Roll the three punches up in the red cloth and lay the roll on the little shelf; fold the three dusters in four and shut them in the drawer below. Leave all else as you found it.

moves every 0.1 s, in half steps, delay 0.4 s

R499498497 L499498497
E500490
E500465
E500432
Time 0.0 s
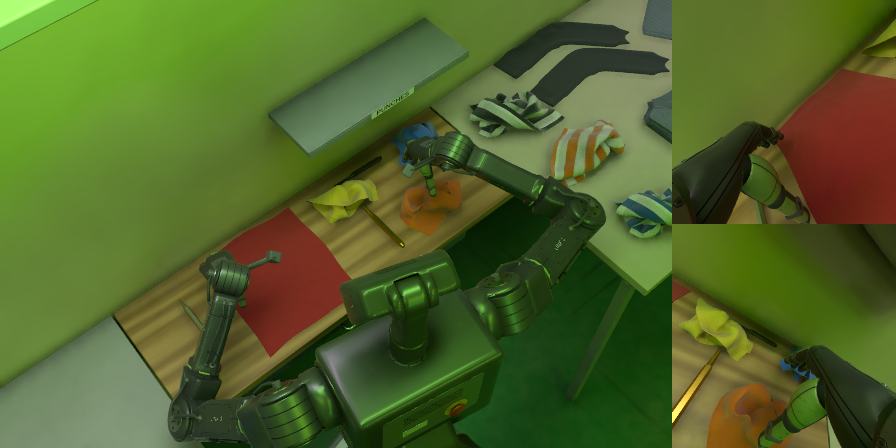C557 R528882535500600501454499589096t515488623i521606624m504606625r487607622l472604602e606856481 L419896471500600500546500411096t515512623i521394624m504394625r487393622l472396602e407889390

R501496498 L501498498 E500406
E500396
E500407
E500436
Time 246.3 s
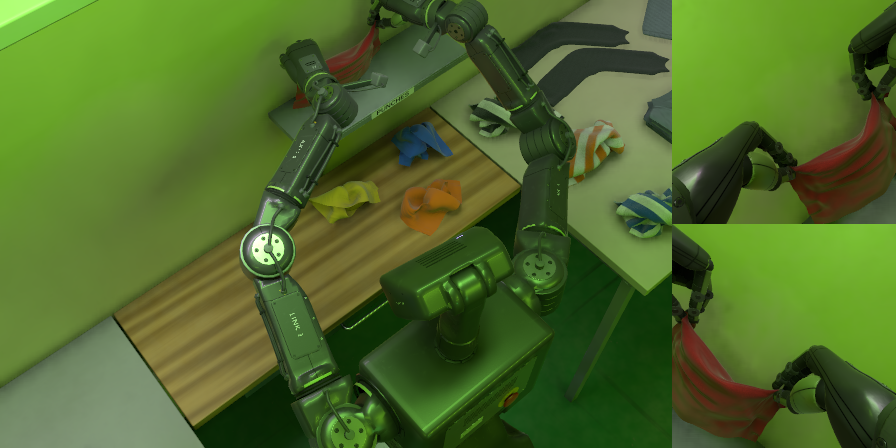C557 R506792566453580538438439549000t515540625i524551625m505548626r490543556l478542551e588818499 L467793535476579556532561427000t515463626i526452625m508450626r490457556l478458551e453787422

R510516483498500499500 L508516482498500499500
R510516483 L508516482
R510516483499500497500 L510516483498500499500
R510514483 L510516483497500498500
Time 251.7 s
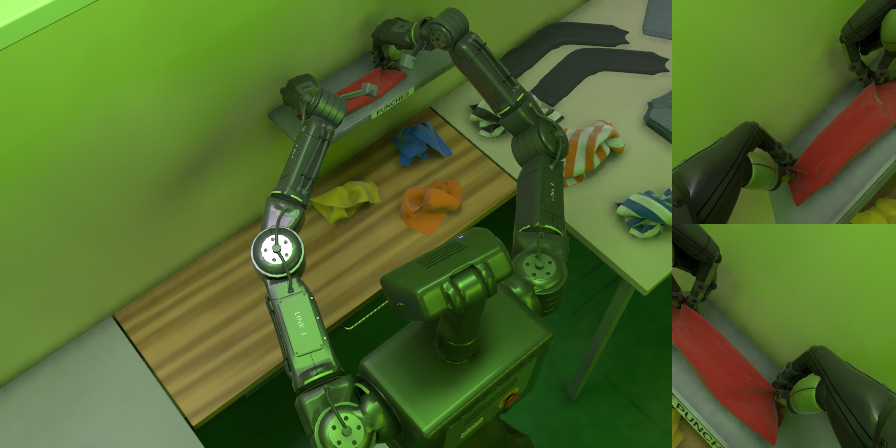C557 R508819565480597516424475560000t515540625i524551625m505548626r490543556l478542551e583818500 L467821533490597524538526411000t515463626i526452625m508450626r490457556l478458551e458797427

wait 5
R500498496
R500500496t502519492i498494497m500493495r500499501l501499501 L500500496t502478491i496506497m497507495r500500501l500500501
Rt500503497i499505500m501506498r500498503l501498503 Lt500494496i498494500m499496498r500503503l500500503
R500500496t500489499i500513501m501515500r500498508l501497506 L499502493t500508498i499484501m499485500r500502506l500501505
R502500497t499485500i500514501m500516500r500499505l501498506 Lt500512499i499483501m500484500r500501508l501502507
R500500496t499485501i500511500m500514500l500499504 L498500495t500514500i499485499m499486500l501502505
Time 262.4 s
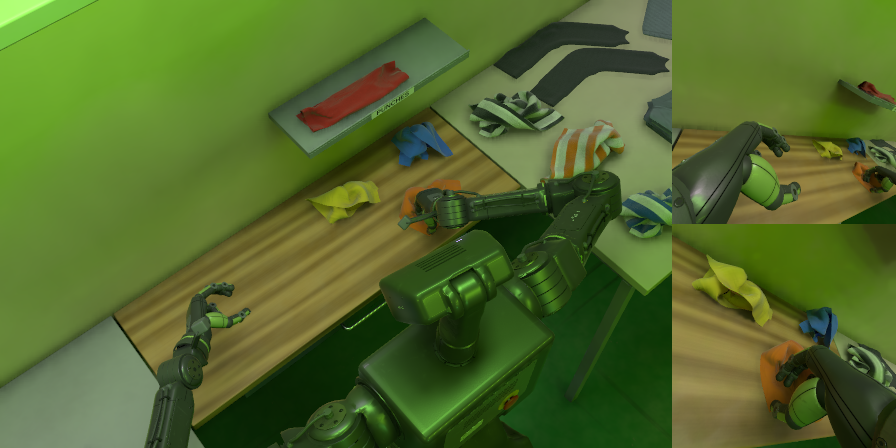C557 R532906516500600503475497597024t515526624i524565625m506564625r490541566l479539560e613840484 L428860440568550553561501421046t515483624i523423625m507423625r490460566l478461560e412826321

Ri500495500m500495500
R503502499i500495500m500495500
Ri500495500m500495500
Ri500495500m500495500
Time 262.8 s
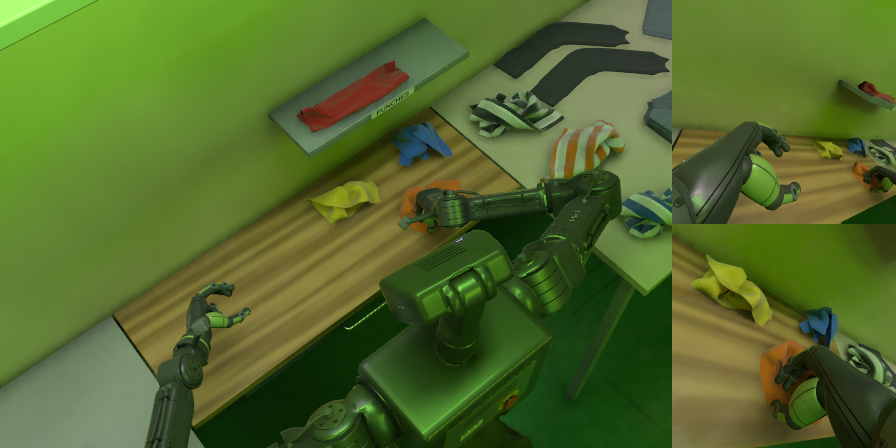C557 R532906517500600503475497597019t515525624i524560625m506558625r490541566l479539560e613840484 L428860440568550553561501421046t515483624i523423625m507423625r490460566l478461560e412826321

Ri500495500m500495500
Ri500495500m500495500
Rt500502500i499497499m500499499
Rt501509499i498496498m500497498r500500499l500500499
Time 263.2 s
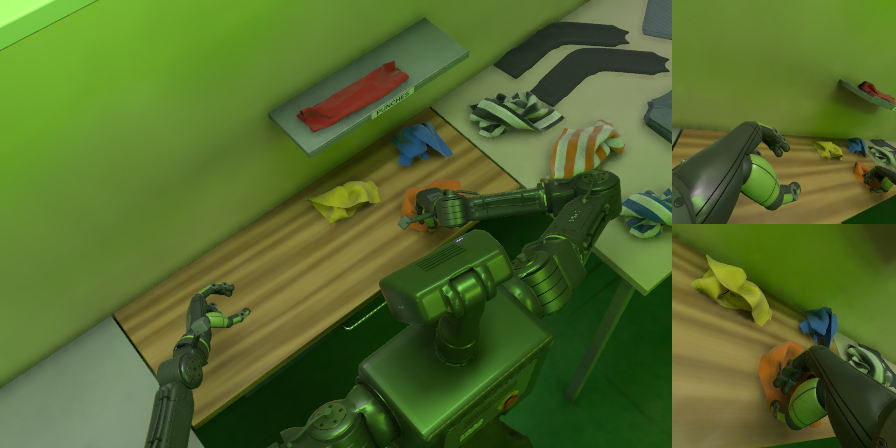C557 R532906517500600503475497597013t515525624i524554626m506552626r490541566l479539560e613840484 L428860440568550553561501421046t515483624i523423625m507423625r490460566l478461560e412826321

Rt501514497i498496498m499495497r500500497l501500497
Rt501516496i499497498m499493497
Rt501514497r500500497l501501497
Rr500500497l501500497
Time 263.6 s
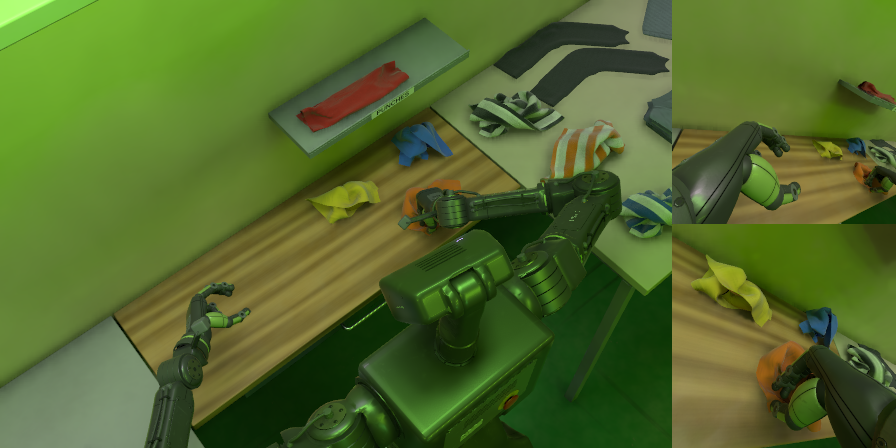C557 R532906517500600503475497597006t515526624i523546624m506547625r490541566l479539560e613840484 L428860440568550553561501421046t515483624i523423625m507423625r490460566l478461560e412826321

Rt501515497i499497499l501500498
Rt501515496i499496498r500500497l500500498
Rl500500498
Rr500501497l500500498
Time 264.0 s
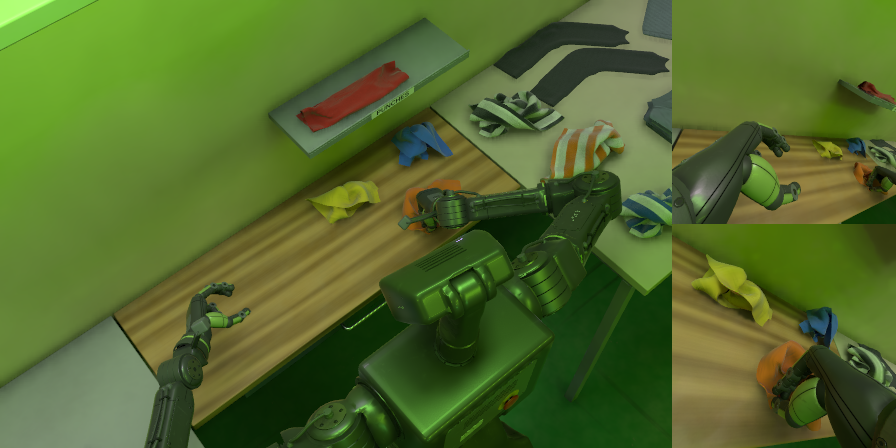C557 R532906516500600503475497597000t515530624i522544623m506545624r490541562l479539556e613840484 L428860440568550553561501421046t515483624i523423625m507423625r490460566l478461560e412826321

Rl500501498
Rr500501498
hold
Rr500501499l500501499
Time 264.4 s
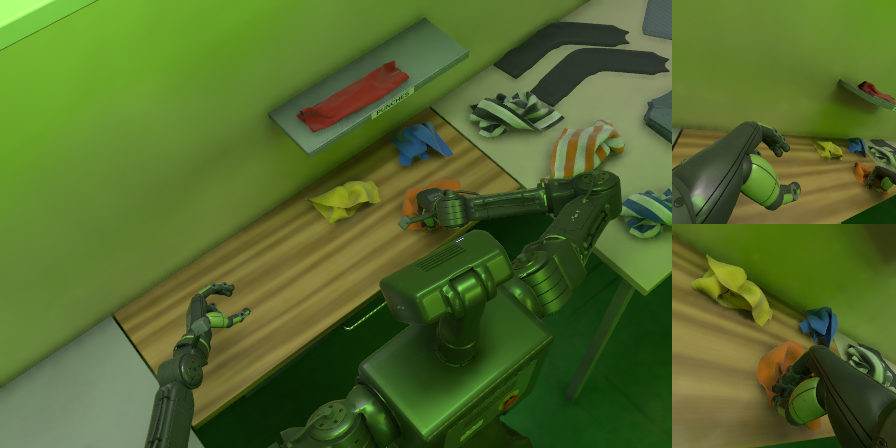C557 R532906516500600503475497597000t515532624i523547624m506545625r490541559l479539553e613840484 L428860440568550553561501421046t515483624i523423625m507423625r490460566l478461560e412826321

hold
Rr499501499l500501499
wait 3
R501492498500498500500
R497480496500494500500
R496466495502492501500
R495456493501490503500
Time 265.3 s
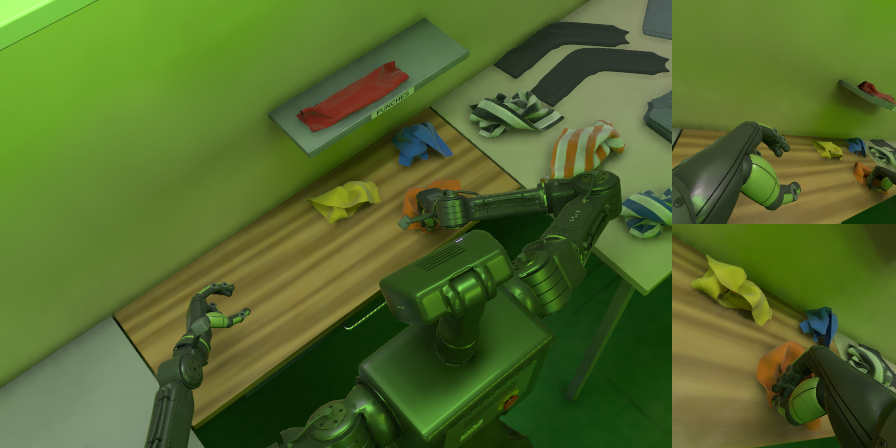C557 R532906516500600503475497597000t515532624i523547624m506545625r490543556l478541551e613840484 L428860440568550553561501421046t515483624i523423625m507423625r490460566l478461560e412826321

R493454492500490500500
R491454492500490500500
R491456492500488500500
R492456493500488500500
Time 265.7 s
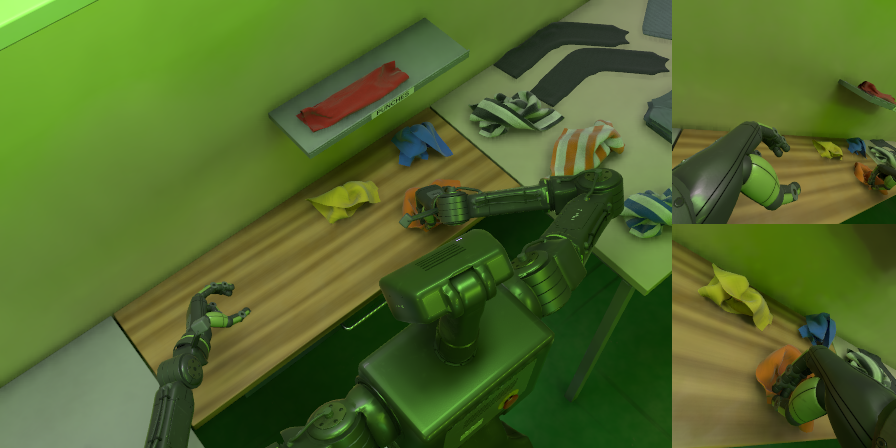C557 R531900516499600503469497595000t515532624i523547624m506545625r490543556l478541551e615837484 L428860440568550553561501421046t515483624i523423625m507423625r490460566l478461560e412826321

R493462492500490500500
R493466492500492500500
R494472494500494500500
R496478495499496502500
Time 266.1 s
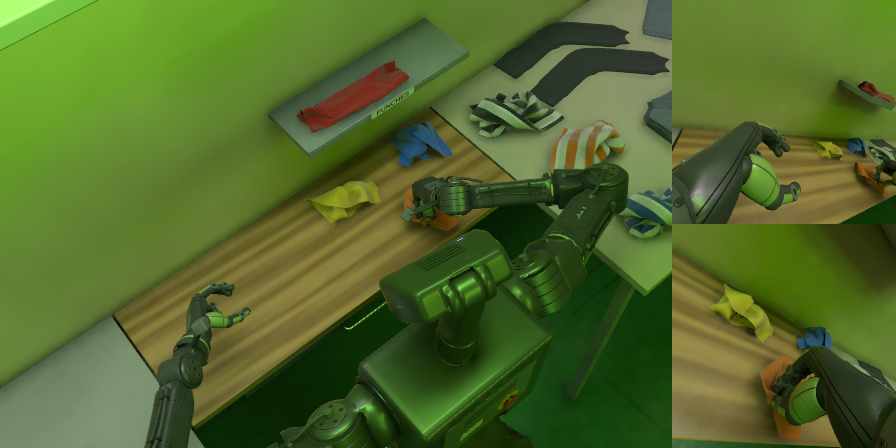C557 R529891514499600503461497592000t515532624i523547624m506545625r490543556l478541551e616834484 L428860440568550553561501421046t515483624i523423625m507423625r490460566l478461560e412826321

hold
R499496497500498500500
hold
R501498498
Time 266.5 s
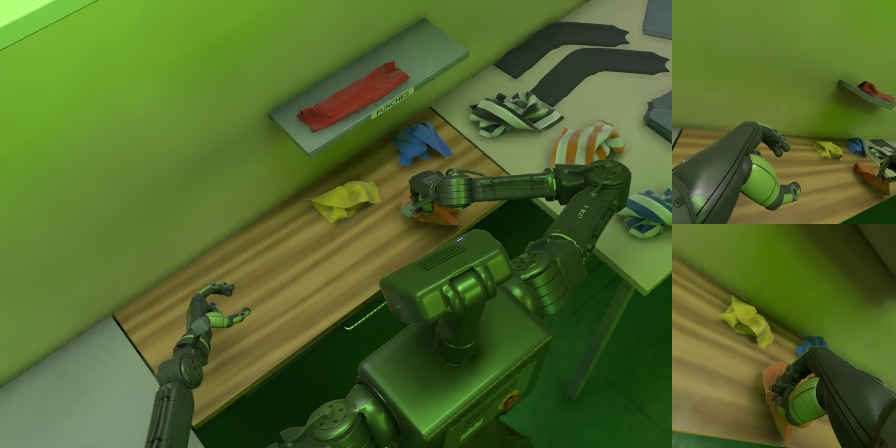C557 R528885513499600503457497590000t515532624i523547624m506545625r490543556l478541551e616833485 L428860440568550553561501421046t515483624i523423625m507423625r490460566l478461560e412826321

R501496498
R499478497502498501500
R494458494503494502500e505480503
R490436490505490503500
R485424487507488504500
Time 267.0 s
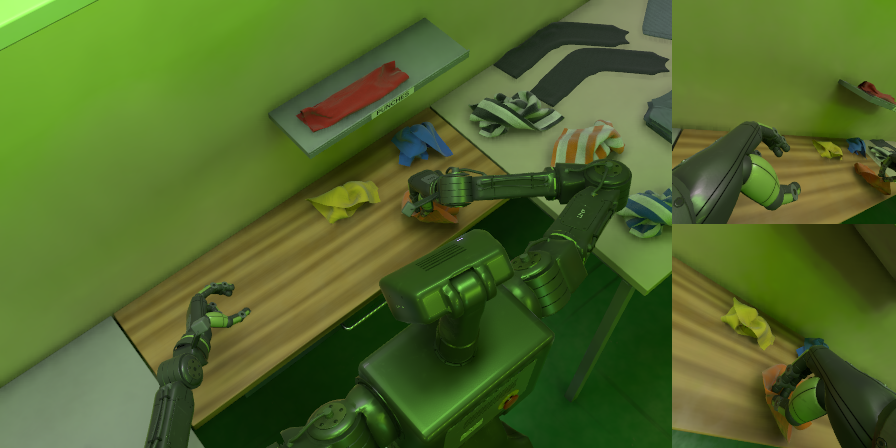C557 R527884513499600503456497590000t515532624i523547624m506545625r490543556l478541551e616832485 L428860440568550553561501421046t515483624i523423625m507423625r490460566l478461560e412826321

R481420485509486505500
R478422483508486507500
R476426482506486506500
R472432480507486504500
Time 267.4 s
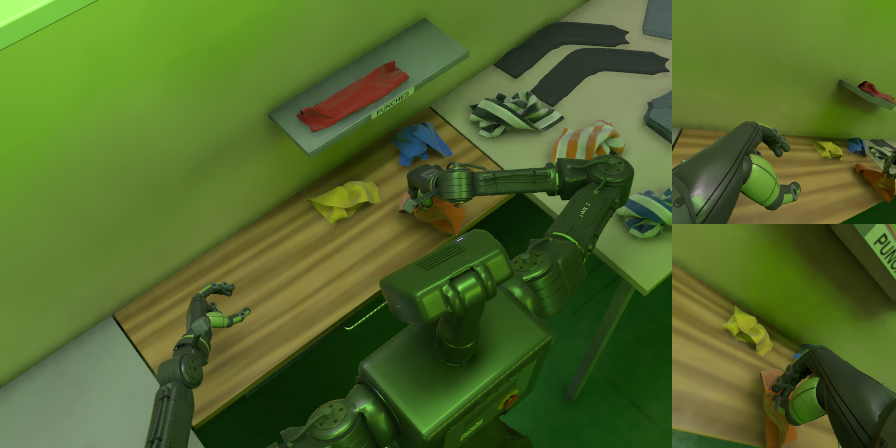C557 R526874512497600506452493587000t515532624i523547624m506545625r490543556l478541551e616829485 L428860440568550553561501421046t515483624i523423625m507423625r490460566l478461560e412826321

R471436479507488504500
R469440478506488506500
R465444476508490507500
R462446474508492507500
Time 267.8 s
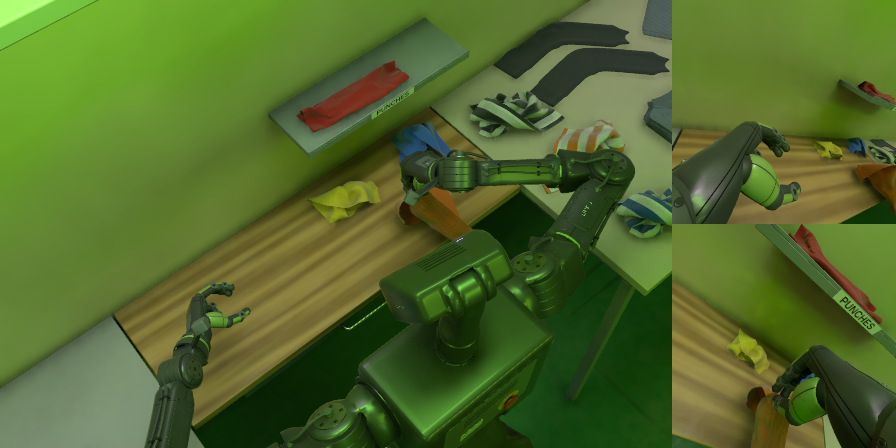C557 R520858508492599511443487581000t515532624i523547624m506545625r490543556l478541551e613827488 L428860440568550553561501421046t515483624i523423625m507423625r490460566l478461560e412826321

R458448472506492506500
R454448472506490506500
R449450469505490507500e433488524
R445454467505492507500e427486523
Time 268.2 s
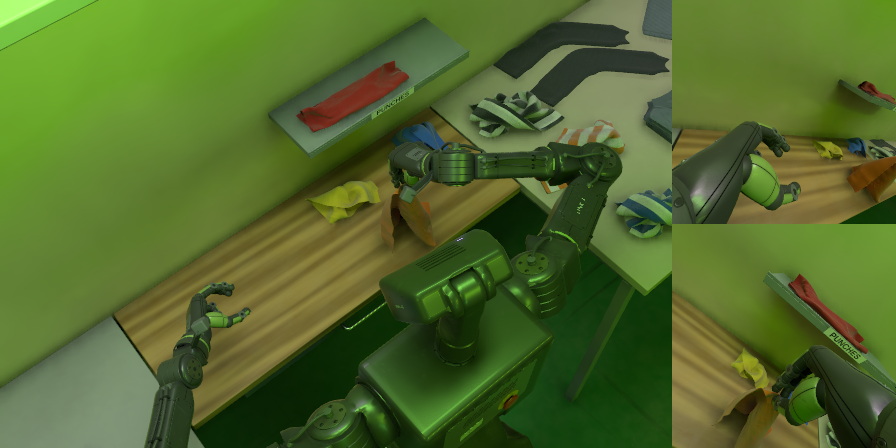C557 R513846504487598516438480576000t515532624i523547624m506545625r490543556l478541551e605826492 L428860440568550553561501421046t515483624i523423625m507423625r490460566l478461560e412826320

R444456464506492506500e424484521
R441458462506492506500
R436460462506492506500
R435464461508492507500
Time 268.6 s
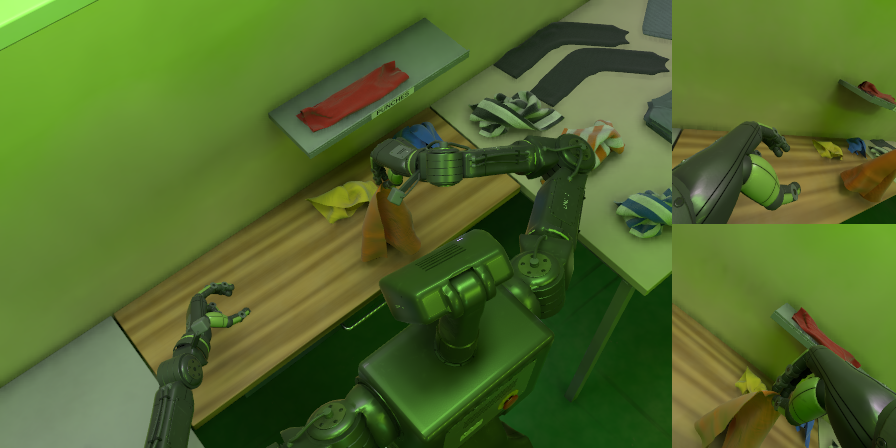C557 R502836498482597519434474570000t515532624i523547624m506545625r490543556l478541551e591825498 L428860440568550553561501421046t515483624i523423625m507423625r490460566l478461560e412826320

R438470463506492506500
R445476467506492506500
R456480473503494506500
R468486480503496504500
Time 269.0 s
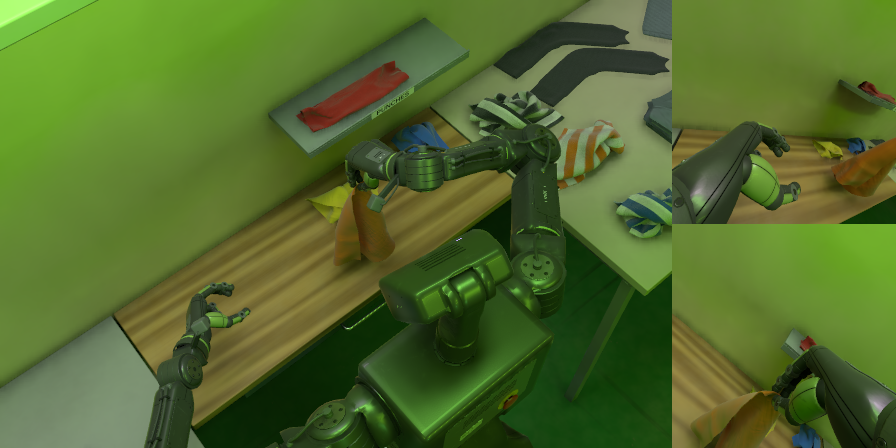C557 R488827490477595522431468565000t515532624i523547624m506545625r490543556l478541551e573821501 L428860440568550553561501421046t515483624i523423625m507423625r490460566l478461560e412826320

R485492489
R497496496
hold
hold
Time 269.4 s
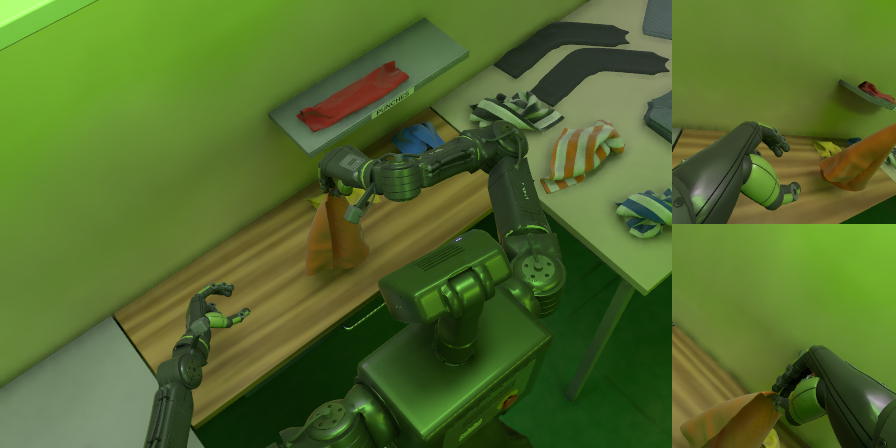C557 R476822483473593524429464560000t515532624i523547624m506545625r490543556l478541551e561819500 L428860440568550553561501421046t515483624i523423625m507423625r490460566l478461560e412826320

hold
hold
R504500500
R506500501
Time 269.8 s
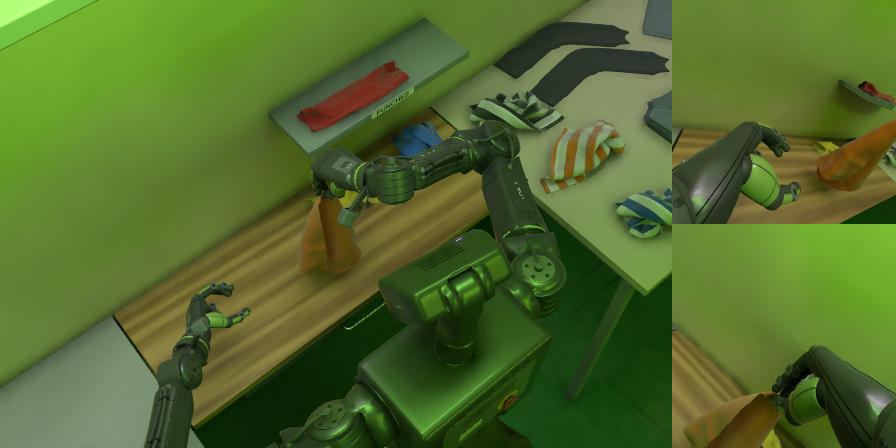C557 R475822483472593524429463560000t515532624i523547624m506545625r490543556l478541551e560819500 L428860440568550553561501421046t515483624i523423625m507423625r490460566l478461560e412826320

hold
hold
hold
hold
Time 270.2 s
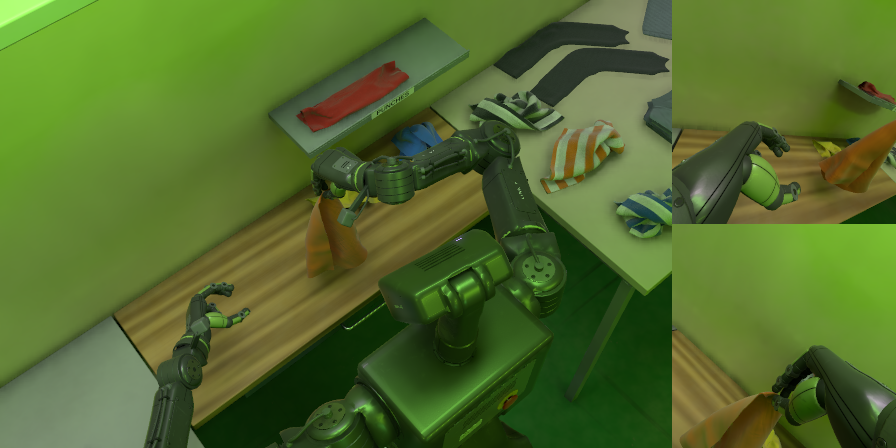C557 R475822483472593524429463560000t515532624i523547624m506545625r490543556l478541551e560819500 L428860440568550553561501421046t515483624i523423625m507423625r490460566l478461560e412826320

hold
hold
hold
hold
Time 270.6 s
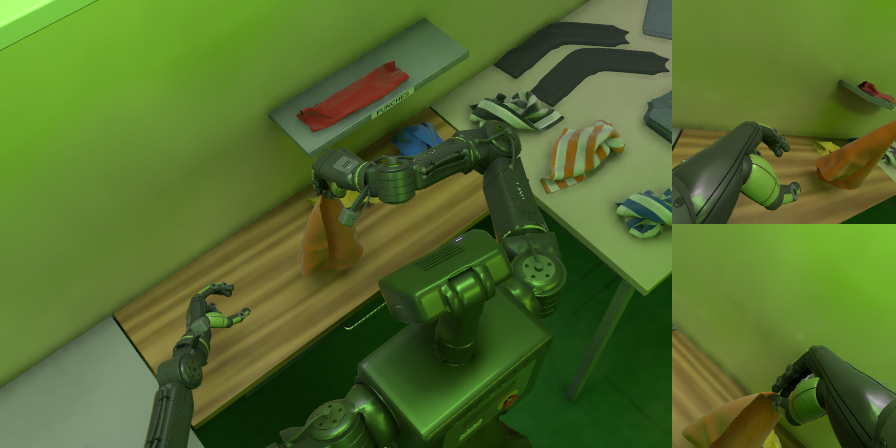C557 R475822483472593524429463560000t515532624i523547624m506545625r490543556l478541551e560819500 L428860440568550553561501421046t515483624i523423625m507423625r490460566l478461560e412826320

hold
hold
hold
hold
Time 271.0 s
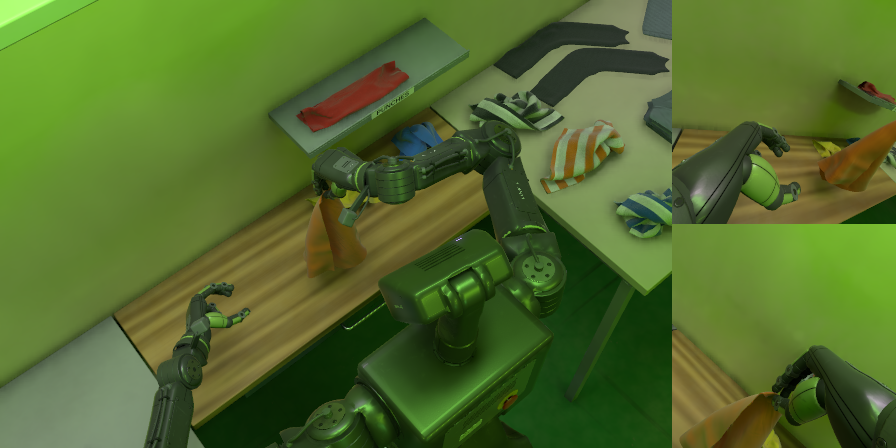C557 R475822483472593524429463560000t515532624i523547624m506545625r490543556l478541551e560819500 L428860440568550553561501421046t515483624i523423625m507423625r490460566l478461560e412826320

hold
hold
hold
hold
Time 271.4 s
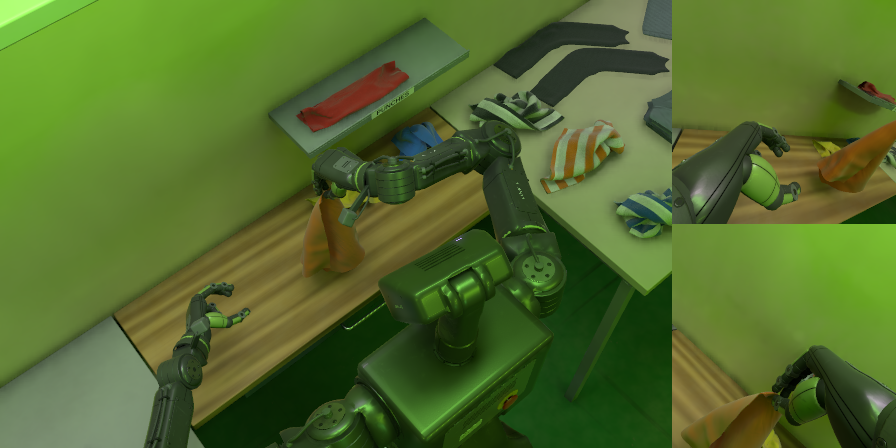C557 R475822483472593524429463560000t515532624i523547624m506545625r490543556l478541551e560819500 L428860440568550553561501421046t515483624i523423625m507423625r490460566l478461560e412826320

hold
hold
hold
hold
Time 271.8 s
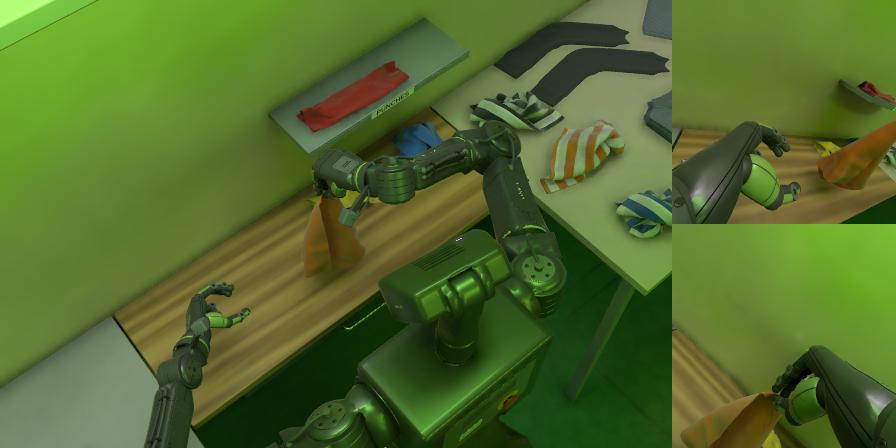C557 R475822483472593524429463560000t515532624i523547624m506545625r490543556l478541551e560819500 L428860440568550553561501421046t515483624i523423625m507423625r490460566l478461560e412826320

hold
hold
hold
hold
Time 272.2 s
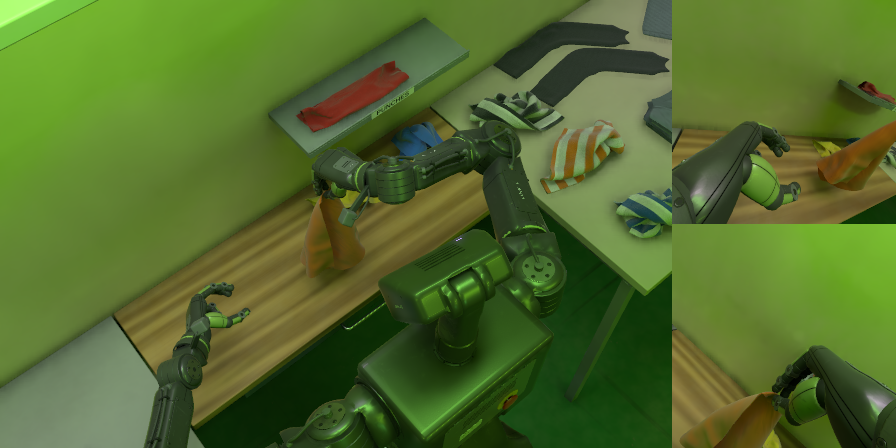C557 R475822483472593524429463560000t515532624i523547624m506545625r490543556l478541551e560819500 L428860440568550553561501421046t515483624i523423625m507423625r490460566l478461560e412826320

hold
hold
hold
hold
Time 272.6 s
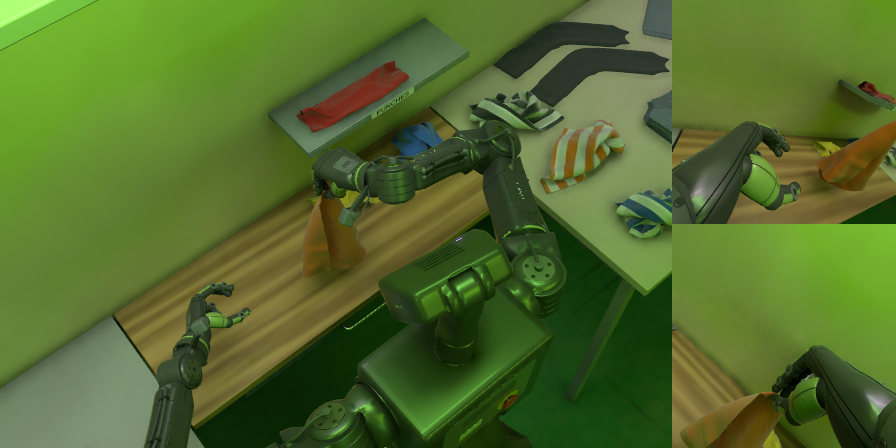C557 R475822483472593524429463560000t515532624i523547624m506545625r490543556l478541551e560819500 L428860440568550553561501421046t515483624i523423625m507423625r490460566l478461560e412826320

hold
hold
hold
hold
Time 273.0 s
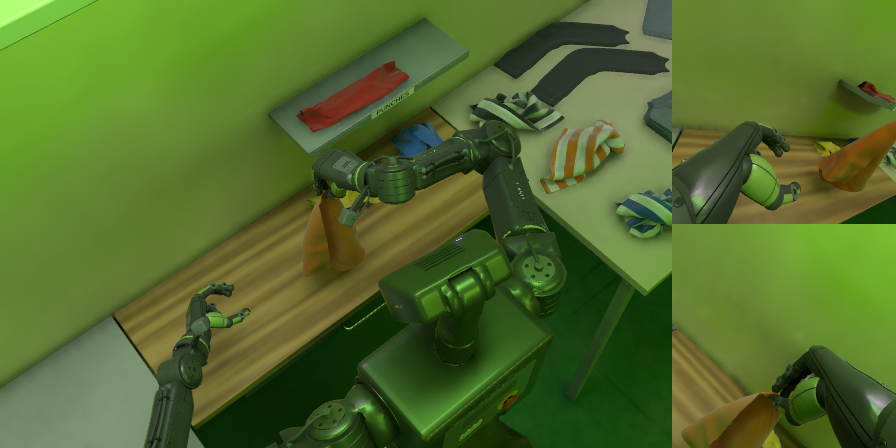C557 R475822483472593524429463560000t515532624i523547624m506545625r490543556l478541551e560819500 L428860440568550553561501421046t515483624i523423625m507423625r490460566l478461560e412826320

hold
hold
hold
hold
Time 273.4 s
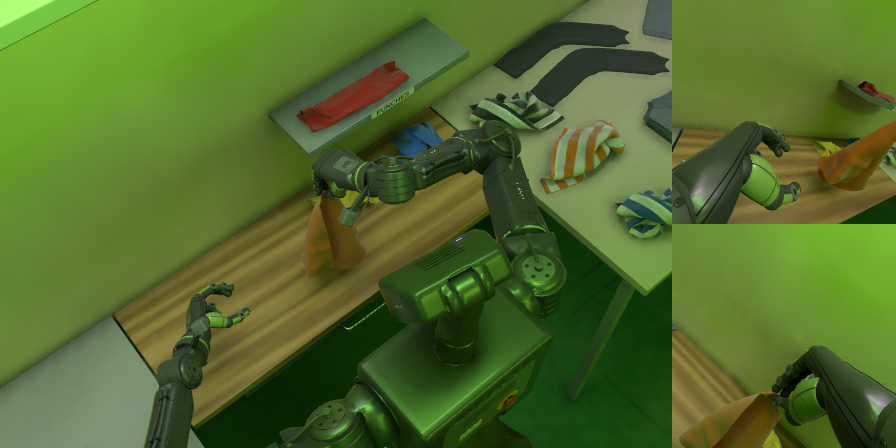C557 R475822483472593524429463560000t515532624i523547624m506545625r490543556l478541551e560819500 L428860440568550553561501421046t515483624i523423625m507423625r490460566l478461560e412826320

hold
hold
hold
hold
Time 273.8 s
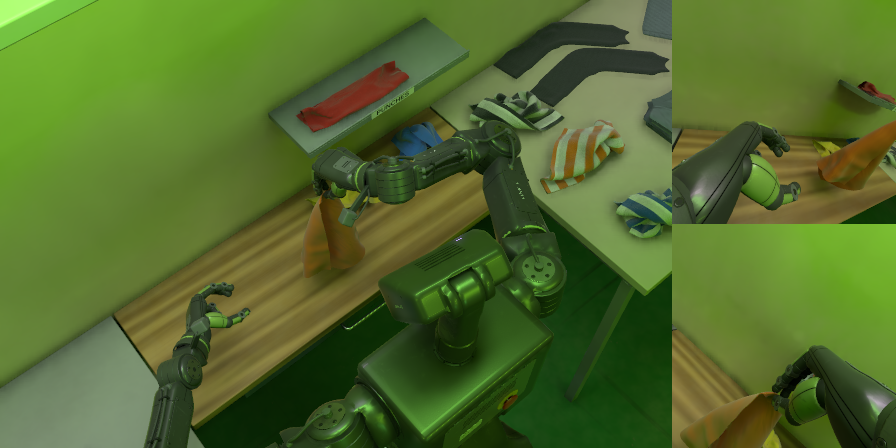C557 R475822483472593524429463560000t515532624i523547624m506545625r490543556l478541551e560819500 L428860440568550553561501421046t515483624i523423625m507423625r490460566l478461560e412826320

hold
R502498501497506498500 L506504501500494500500
R500498504493512496500 L515508502501488498500
R498498503490514497500 L518508501501486498500
